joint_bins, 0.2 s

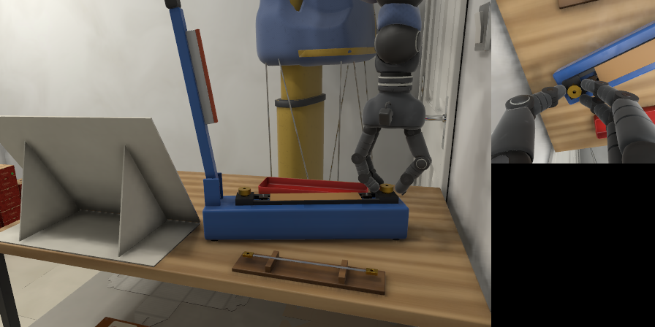R joints 44 89 -68 87 -67 0 -94, 500 -857 109, 0 0 -100, -100 -3 0, 25, tips 0 -24 176, 15 23 178, -15 23 178. Torso joints 909. Base. Camera 693 -1597 356, -57 78 -27, 81 58 -4

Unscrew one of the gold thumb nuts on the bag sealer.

125 128 131 127 128 129 201 42 128 128 128 128 128 128 128 128 128 128 128 128 128
